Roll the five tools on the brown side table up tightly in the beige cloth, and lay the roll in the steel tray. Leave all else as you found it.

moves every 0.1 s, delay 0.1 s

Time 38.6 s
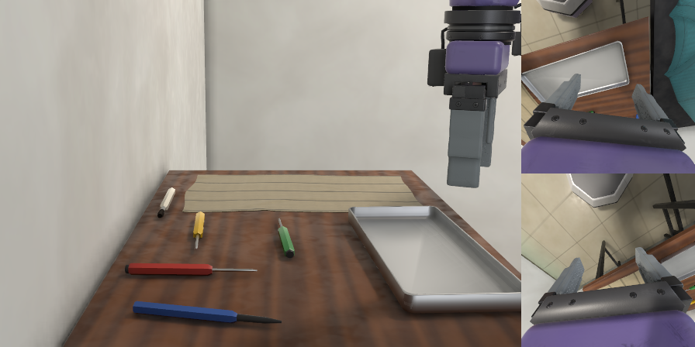C512 R609531506500600500459500409094e667440555 L555534414500600500459500409094e621439446

hold
B504500502
B514500509
B529500518
B543501526
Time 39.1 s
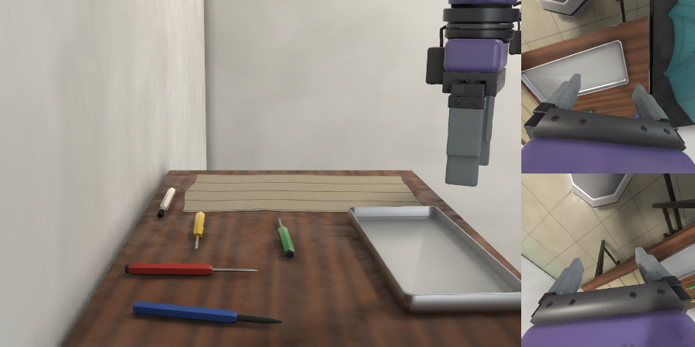C512 R606530506499600500460500408094e665440555 L553533413500600500460500408094e619439446

R495502501 L496503501 B554502532
L497502500 B561502536
B565502537
B564502537
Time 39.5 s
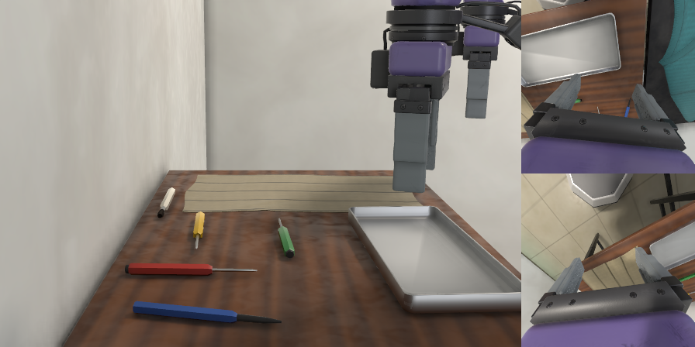C512 R581531506500600500469500405094e639440560 L537534409500600500469500405094e603439448

B559502535
B550501529
B538501522
B524501515
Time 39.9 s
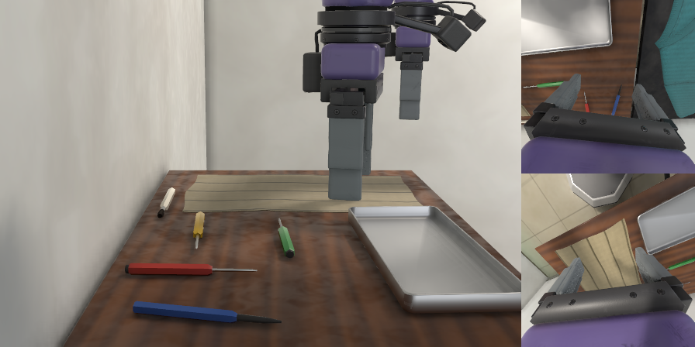C512 R556531504500600500478500402094e607440564 L522535403501600500478500402094e583439448

L503498500
hold
hold
L501499501
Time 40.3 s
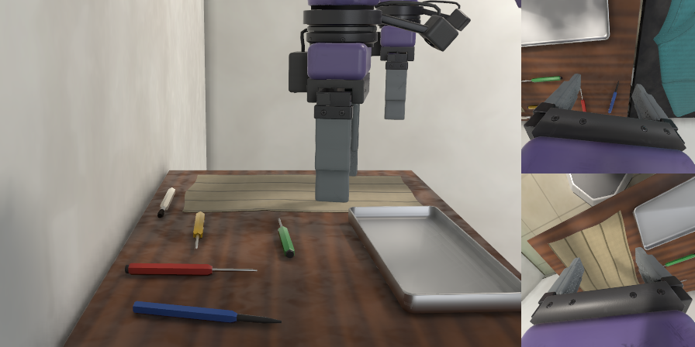C512 R553530504500600500480500402094e599440564 L520534402500600500480500402094e578439448

hold
hold
hold
hold
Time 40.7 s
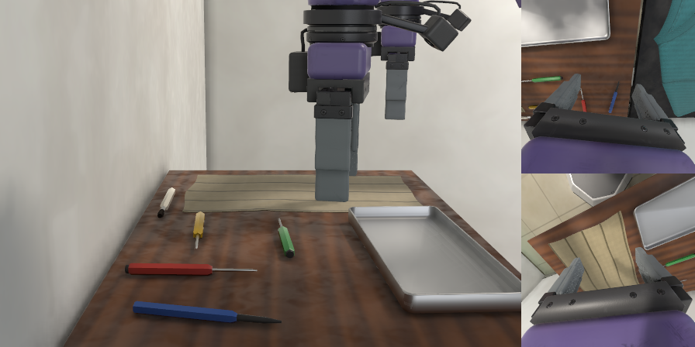C512 R553531504500600500480500402094e599440564 L520534402500600500480500402094e578439448

hold
L500502502500501499500
L499505507501503497500
L499509514502506494500e494501492
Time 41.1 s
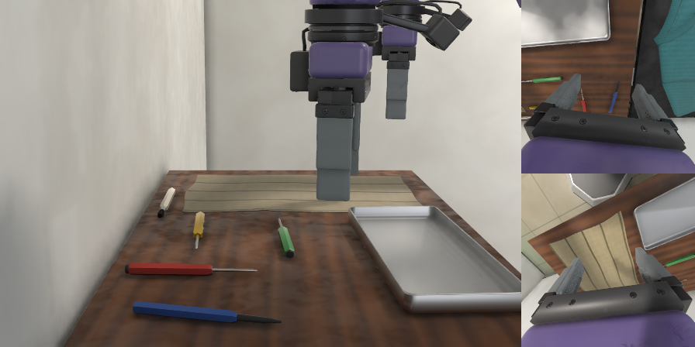C512 R553531504500600500480500402094e599440564 L520534402501600500479500402094e578439448

L498514522504510490500e490502486
L498517529505514487500e487503479
L497520536506518485500e483505476
L496519542507521484500e481507472
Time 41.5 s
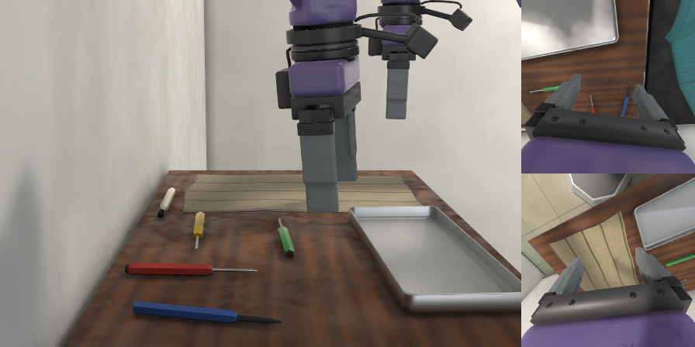C512 R553531504500600500480500402094e599440564 L519539409512599503469507405094e575440445

L494516547508524484500e478510467
L491512549508526485500e477513463
L485505549507528487500e477515459
L479496547506528491500e477518456
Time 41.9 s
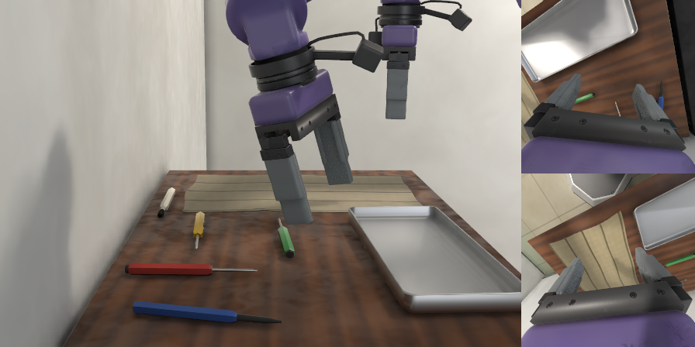C512 R553531504500600500480500402094e599440564 L517544424530595506448521417094e569442435

L471486542506526497500e479521453
L463475534506523502500e481524451
L455465523505518508500e484527449
L447455509504512513500e487529449
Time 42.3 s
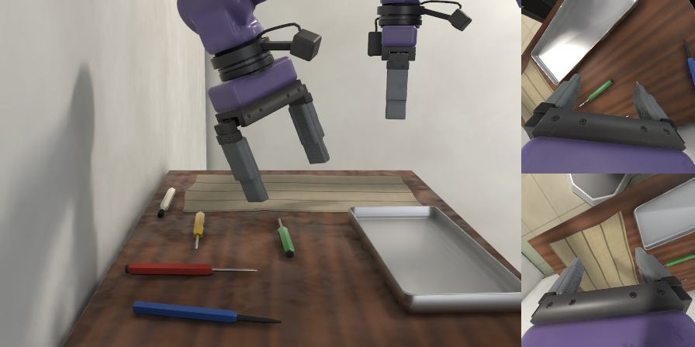C512 R553531504500600500480500402094e599440564 L508540437536593502428529437094e562449421

L443447491503505518500e492530448
L441440471503498521500e496532449
L444437449503490522500e500532450
L450438428502483521500e504532453
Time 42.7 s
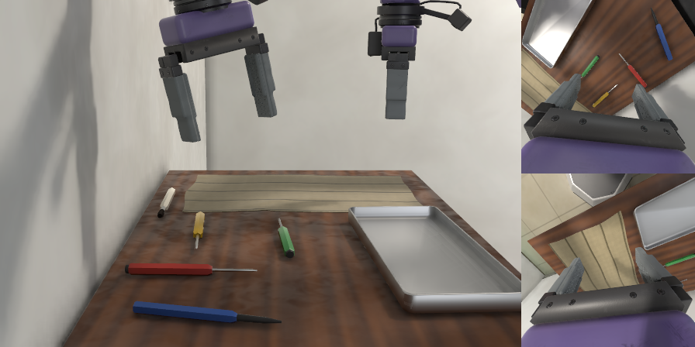C512 R553531504500600500480500402094e599440564 L490523434518598503420516443094e559458405

L460443410502477520500e507531454
L472452397501473517500e511531457
L485461389501470514500e513530461
L498471387501469511500e515527465
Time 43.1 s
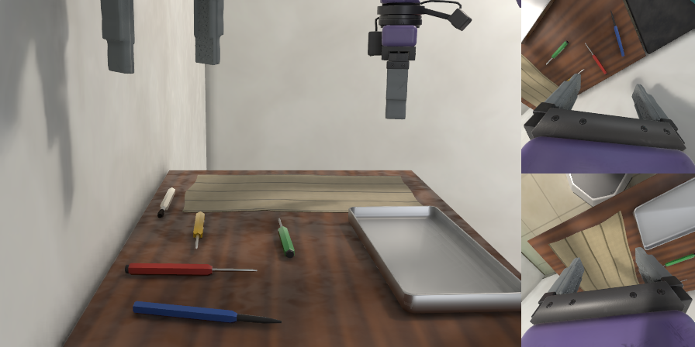C512 R553531504500600500480500402094e599440564 L478505407496600506434502425094e560468391

L509481392502470508500e516524469
L516489401502472506500e516520473
L520495415502475503500e514517479
L521499431501479502500e512514483
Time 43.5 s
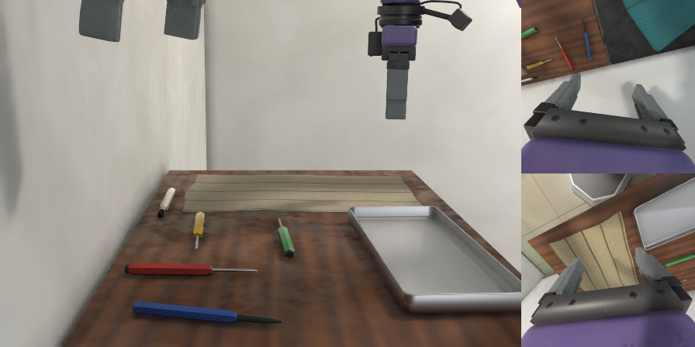C512 R553531503500600500480500402094e599440564 L480499373485599506461499408094e565476380

L518501450501485501500e509510488
L513502469500490500500
L506501485
L502500494
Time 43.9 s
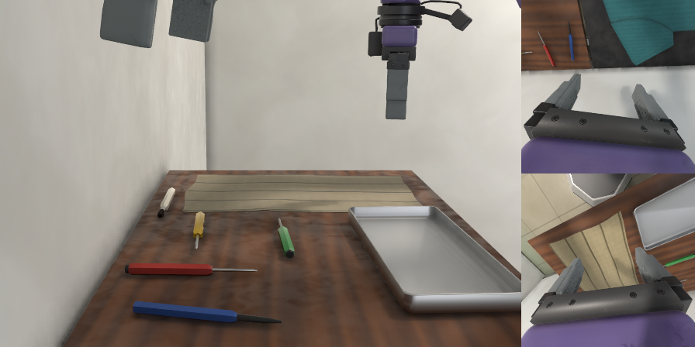C512 R553531503500600500480500402094e599440564 L486499356483598504478500402094e569480376

hold
hold
hold
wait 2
L500499501
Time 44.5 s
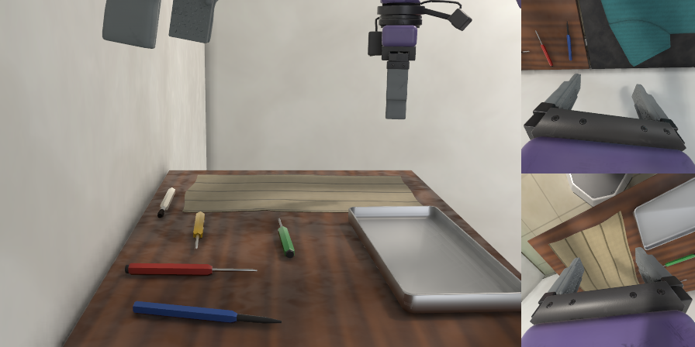C512 R553531504500600500480500402094e599440564 L486499355483599504479500402094e569480376

L500499502
hold
hold
L501500500
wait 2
R496500496499495501497 L500501502
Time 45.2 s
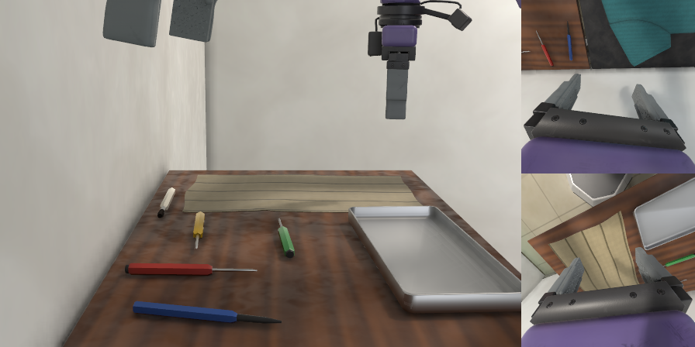C512 R553531504500600500480500402094e599440564 L486499356483599504479500402094e569480376

R490500491498489503500 L500504505500500500487
R479500481495477506482 L500509510
R469500472492466509468 L500515515500500500476
R460501462490455511500e464529507 L500522521
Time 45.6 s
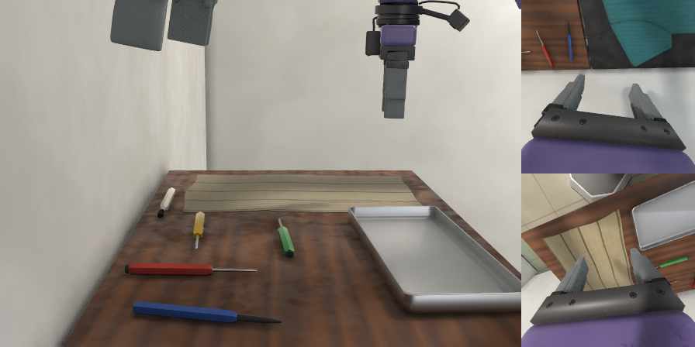C512 R550530501498600498490498401075e597441564 L486500357483599504479500402081e569480375

R454502456488448513484e457538507 L500528527500500500487
R451507452487444515500e453548506 L499536533
R450514450486442516487e451557502 L499542539500500500487
R450524450486442516500e451567497 L500550543
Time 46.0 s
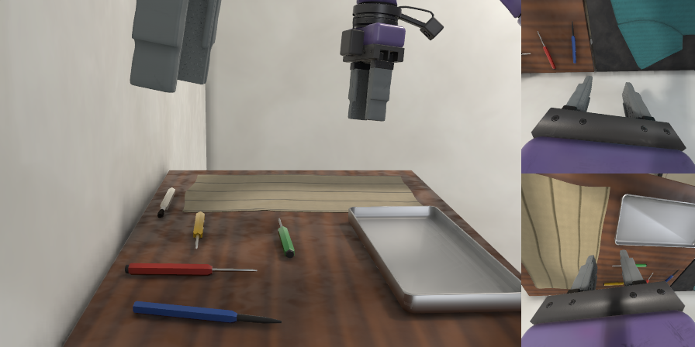C512 R537531488491598483541488410043e585452566 L486508364483599503479499402056e573485371

R451532450486442516500e453576490 L500556545501500500487
R452540451487442516500e458583481 L500560545
R454544453487444515500e466585471 L500561545
R461542459488451514500e476577466 L500558544
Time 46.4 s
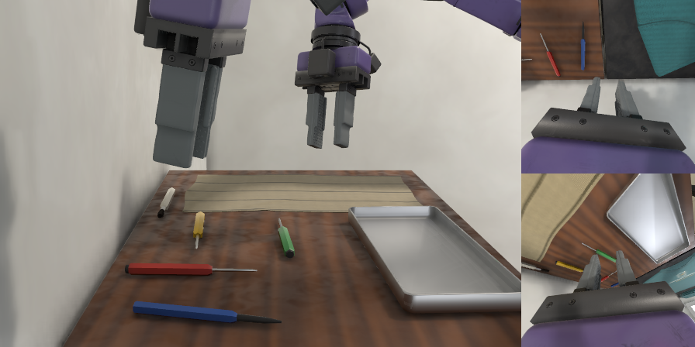C512 R522539472493593463588489454030e570474563 L486525378483598503479499402030e576491367

R469537468490461511500 L501555541
R480528479493474508500 L501548536
R489519488496485505500 L501541530
R495511494498493503500 L500533523
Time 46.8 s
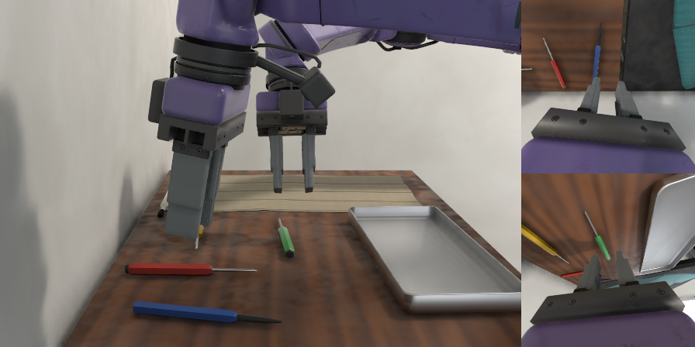C512 R511552461502587452600498501030e564495552 L486543391483599503479500402030e576494367

L501526518
L500519512
L500513507
hold
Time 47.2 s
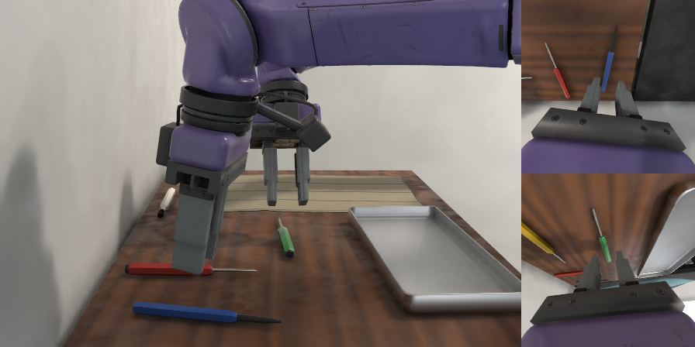C512 R510554460503587450600500507030e564498549 L486552398483598504479500402030e574495368

hold
hold
hold
R499506494 L498507500
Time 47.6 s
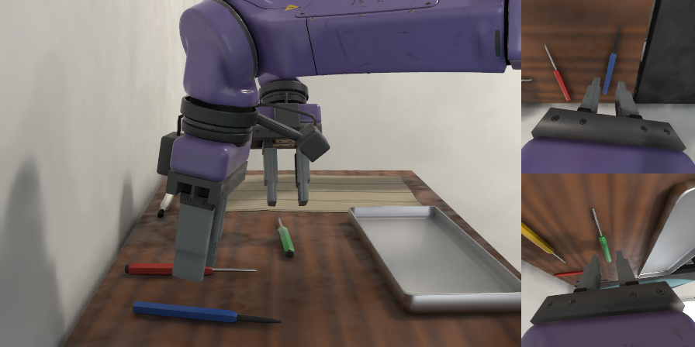C512 R510554460503587450600500507030e564498549 L485554398483598504479500402030e574495368

R499512488 L496513501500501500500
R498518483500499500500 L493520501
R497520481 L492523502
R499520483 L493523502e491506505
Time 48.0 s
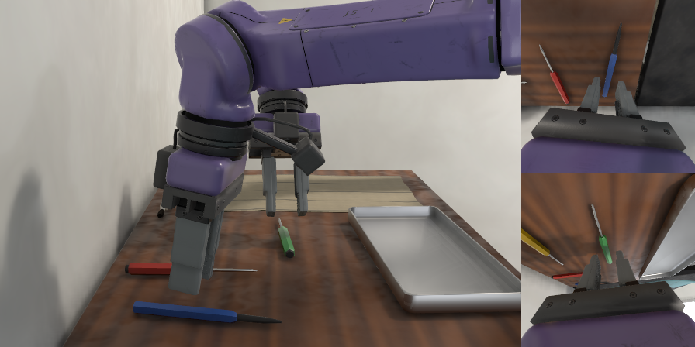C512 R509558456504587450600500507030e564500546 L484558398483598504478500402030e573495369

R500519485 L495522502
R501516489 L497518501
R500513492 L498514500
L499509500
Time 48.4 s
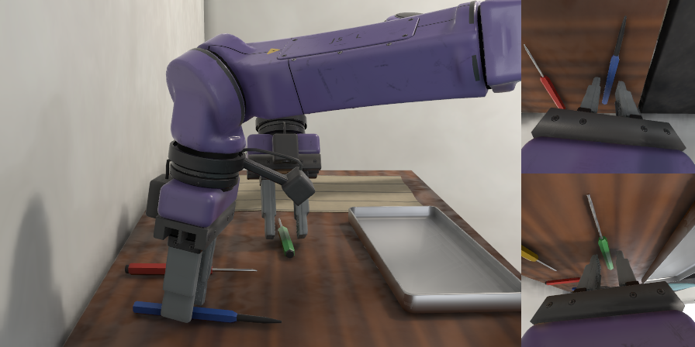C512 R509564451504587450600500508030e565504539 L482565399483599504478500402030e571497370

R500504498
hold
R500503499500500500470 L500502501500500500470
hold
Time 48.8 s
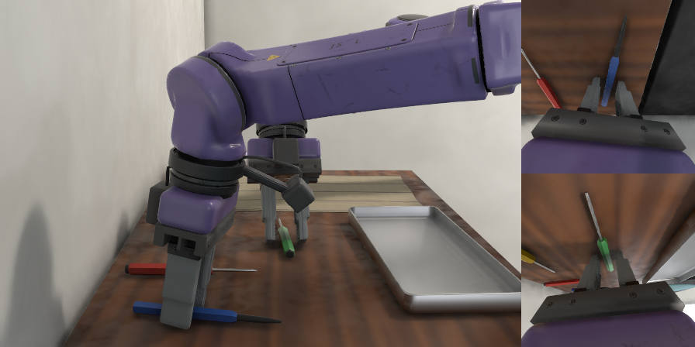C512 R509565451503587450600500508030e565505538 L482566399483598504478500402030e570497371

hold
L499502500
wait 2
R499498499
R499492499
R499481501
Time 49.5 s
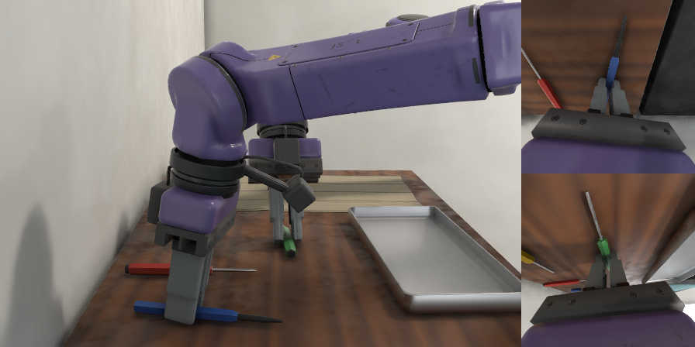C512 R510565451504587450600500508013e565505538 L482566399483598504478500402012e570497371

R500472505
R501470517e497483523
R503474530500501499500e497486538
R505483549500502499500
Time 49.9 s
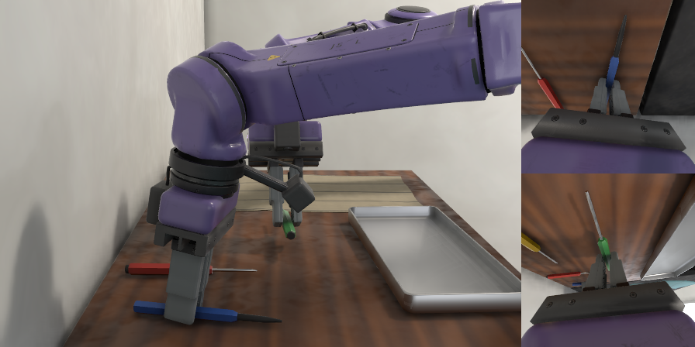C512 R510558452503587450600501508012e564501541 L482566399483598504478500402012e570497371

R506490565500503499500
R508497577500503499500
R509499583500503499500e515493577
R509501585500503499500e522498576
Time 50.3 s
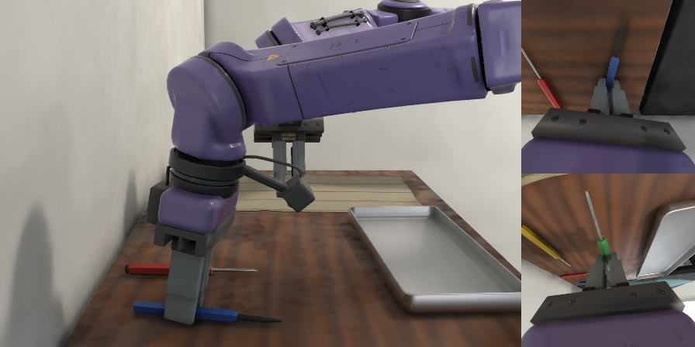C512 R511553470502587450600501505012e564496560 L482566399483598504478500402012e570497371

R509501585500503499500
R510501585500503499500
R510501584500503499500
R509502576e533502551 L499498500
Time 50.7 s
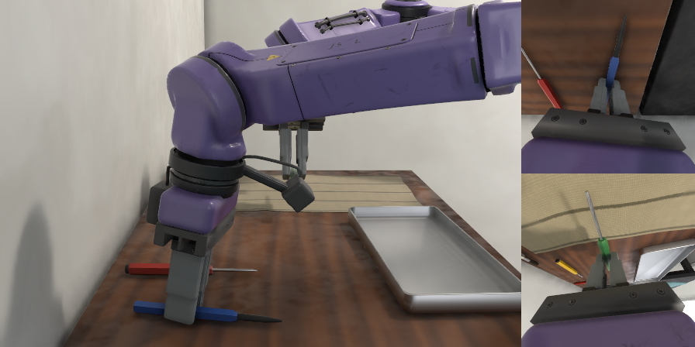C512 R514553496500586450600501501012e572495584 L482566399483598504478500402012e570497371

R507504565501502500500e529505540 L499491500
R505510547 L500481502500501500500
R504516530 L502471506500502500500
R502523516 L507468520500506500500
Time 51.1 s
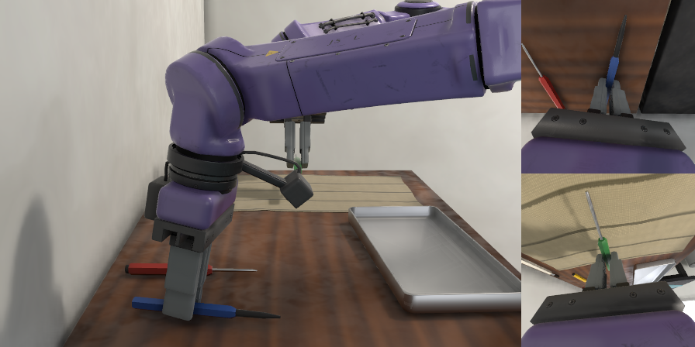C512 R516554518499586450600501498012e581496598 L482564399483598504478500402012e570497370

R501526507 L513472536500511500500
R500524503 L519482558500518499500
R500518501500501500510 L525490574500524499500e491496507
R500511500500501500508 L529496585500528499500e485495512
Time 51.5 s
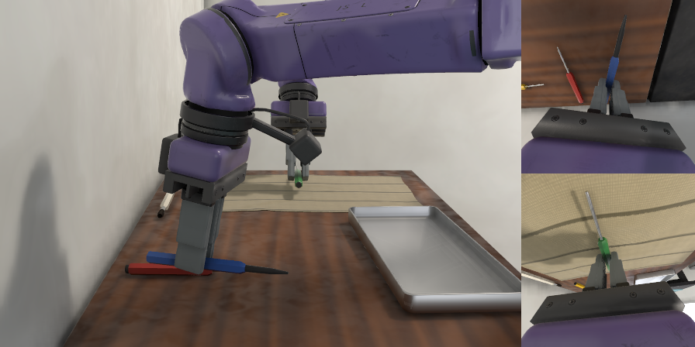C512 R516561522499587450600500498012e582499600 L485555408483598506469500405012e571494370

R500504500 L531499590500529500500e479497517
R500497500 L532500592500529500500
R500489501 L532500592500529500500
R501479502 L532500592501530500500
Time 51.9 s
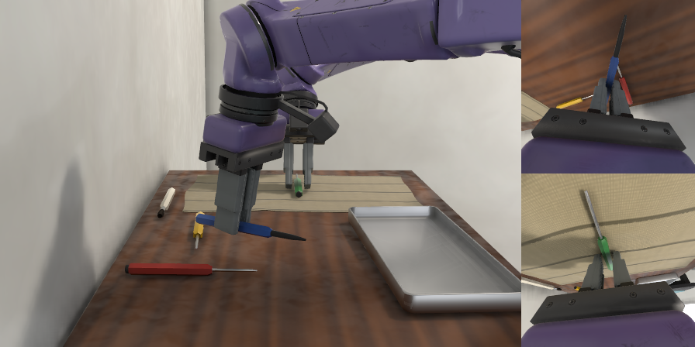C512 R516564522498587450600500497020e582500600 L494554436486599510442499419012e565493375

R503470506 L532500593501530500500e466492540
R510466517503500500500e513485512 L533500593501530500500e465495546
R517468532505500499507 L533500593501530500500e466495551
R527477551509500499500 L533500592501530500500e467497558
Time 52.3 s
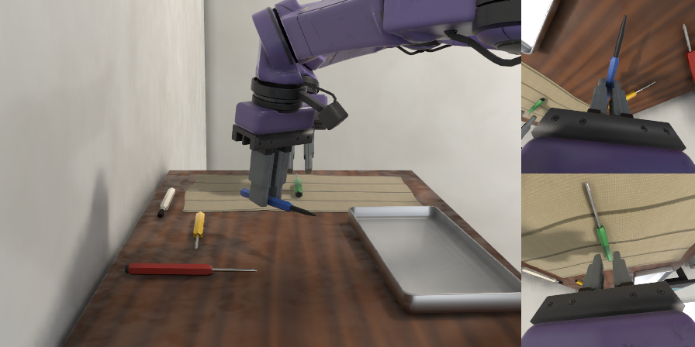C512 R517556523498587451600500497020e584496601 L504554465490599514419499442012e554490387

R536487566512500499510 L533500592500530500500e470497563
R542495576514499499500 L532499593500529500500e473500570
R543499579514499499507 L532500591501529500500e478502573
R539501571513500499500 L530500585501527500500e484506570
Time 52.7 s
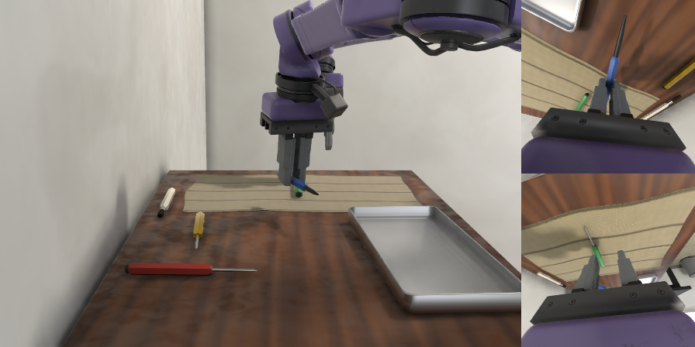C512 R526550541498592461600501497035e596492611 L514555493495599516404500471012e544488406

R532502559511500499500 L526503574501524500500
R522501540 L519509554501517500500
R513501523505500499500 L512517535501511500500
L505523518
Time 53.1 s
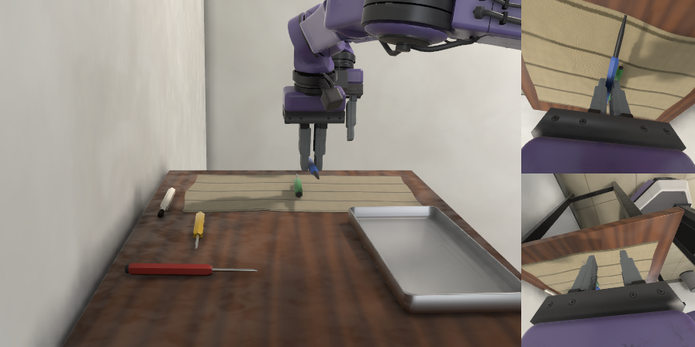C512 R537550562498596472600501497042e611492618 L522555518500599516400500498012e540490427

L501527507
L500524502e499514502
R500500501 L500518500500500500510e499511501
L500511500500500500509e499510501
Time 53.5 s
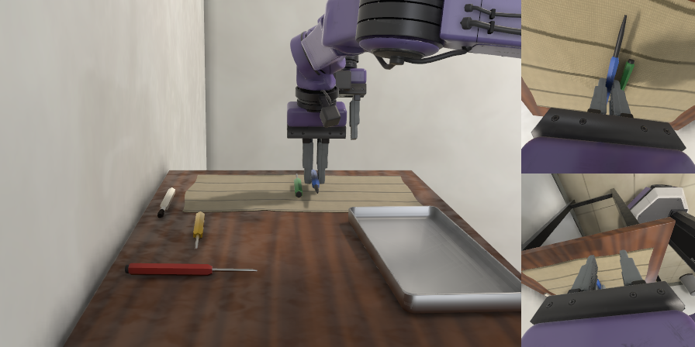C512 R539551564499597474600500497042e612492619 L524563522501598517400500502012e539494432

Le500503499
hold
L500500500
L500495500
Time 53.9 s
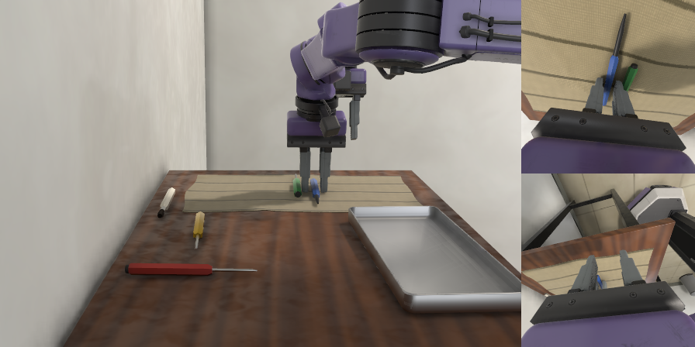C512 R539551564499597474600500497042e612492619 L524566522501598517400500502021e539496432

L500489500
L499479498
L497472495
L489472487e501488488
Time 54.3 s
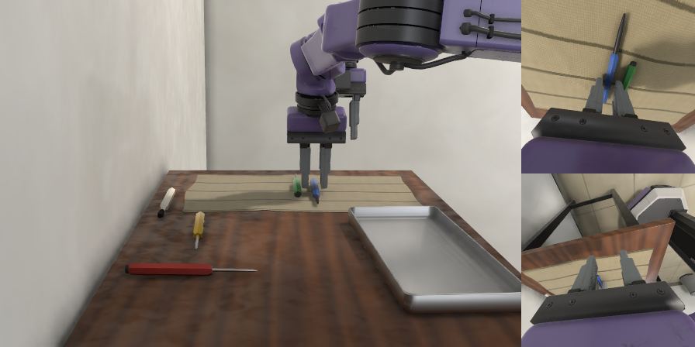C512 R539551564499597474600500497042e612492619 L524563522501598517400500502021e539494431

L480476476500499500500e501493479
L468485461500498500500e501500469
R500500499 L458492448500497500503e503502461
L450497439500496500500e505505457
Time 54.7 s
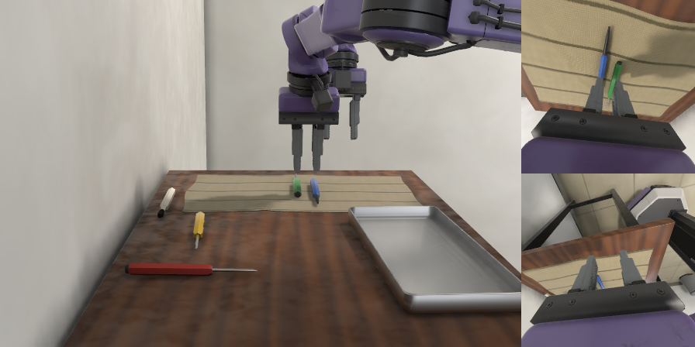C512 R539551564499597474600500497042e612492619 L519555516500598517400500502021e540491426

L446499435500496500500e506505460
L445500434500496500500e507508463
L445500433500497500505e507508468
L446500434499497500500e507507474
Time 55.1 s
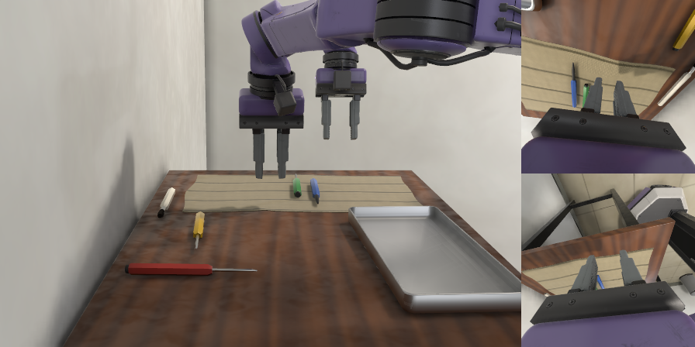C512 R539551564499597474600500497042e612492619 L502554497500598518400500497024e541493413

L448500436499497500500e506506480
L455501444499497500500e505507485
L463500455500497501500
L475500469
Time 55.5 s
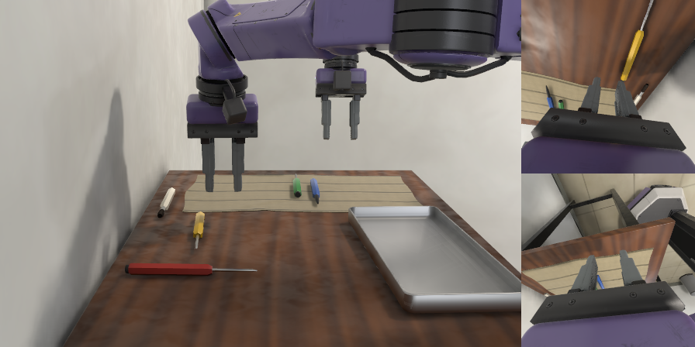C512 R539551564499597474600500497042e612492619 L486554477500598517400501494029e543495405

L486500482
L494500492
hold
hold
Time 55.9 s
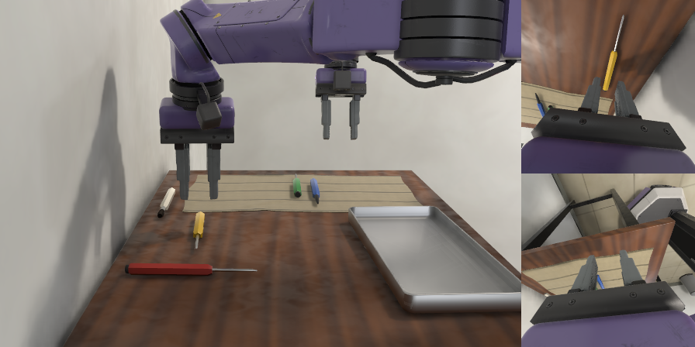C512 R539551564499597474600500497042e612492619 L480554469499598518400500493029e544496404

hold
L500506501500501500500
L499512502
L499518502500502500500
L499521502500503500500
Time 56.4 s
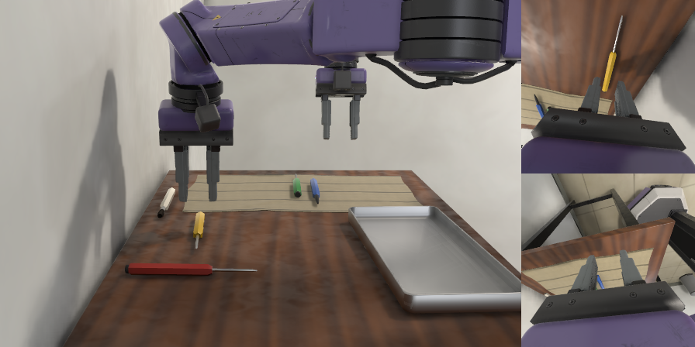C512 R539551564499597474600500497042e612492619 L480556469499598517400500493029e544497404

L499521502
L500520503
L500517503
L500514503
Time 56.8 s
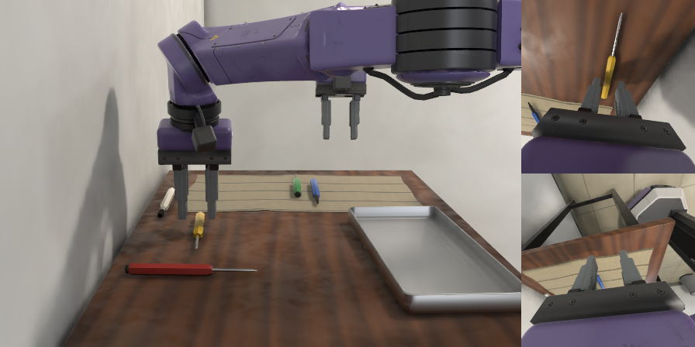C512 R539551564499597474600500497042e612492619 L479562469499598517400500496029e543499405

hold
hold
L500501500
L500500500500500500471
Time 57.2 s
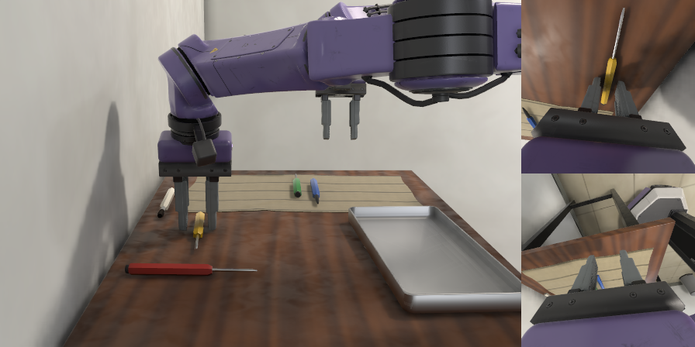C512 R539551564499597474600500497042e612492619 L479566470499598517400500496029e543500406

hold
hold
hold
hold
hold
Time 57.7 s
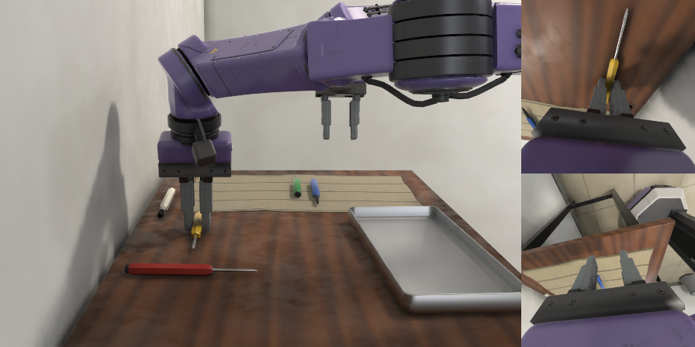C512 R539551564499597474600500497042e612492619 L479566470499598517400500496013e543500406

L500495500
L501489500
L502479501e501493498
L505472503e501492497
L512471512
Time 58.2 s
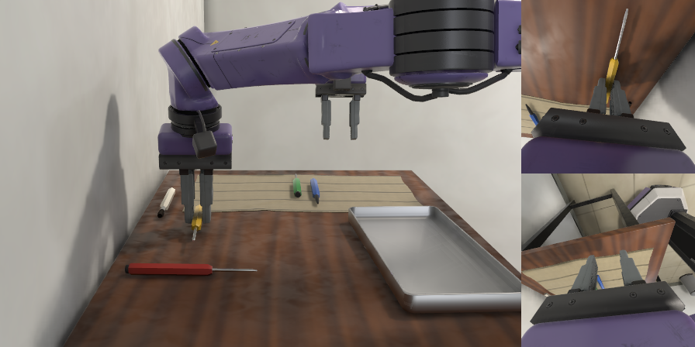C512 R539551564499597474600500497042e612492619 L479562470499598517400500496013e543499406

L522475522
L536485536500501500500
L548492548500502500500
L556496556500503499500e497491513
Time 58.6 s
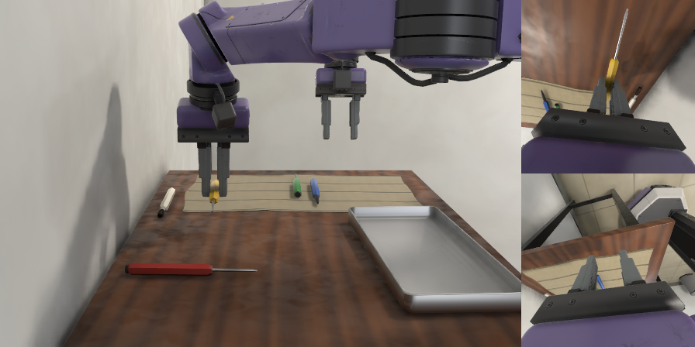C512 R539551564499597474600500497042e612491619 L487555478499598517400499496013e543496405

L561499560500503499500e495494519
L563500561e494493525
L563500562500502499500e494492529
L563500561500502500500e494490535
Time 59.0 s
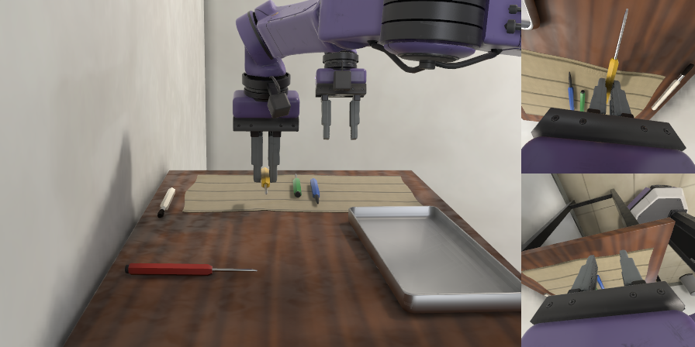C512 R539551564499597474600500497042e612492619 L505554497500599517400500499013e542493410

L561500560500503500500e494493541
L556501555
L548503547
L535509533501501500500
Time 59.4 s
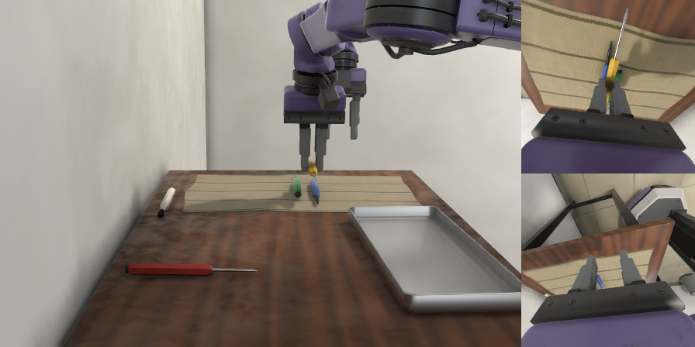C512 R539551564499597474600500497042e612492619 L524555515500599517400500501013e540490422

L522516521
L511523511501501499500
L504526505e498516506
L501524501e498516502
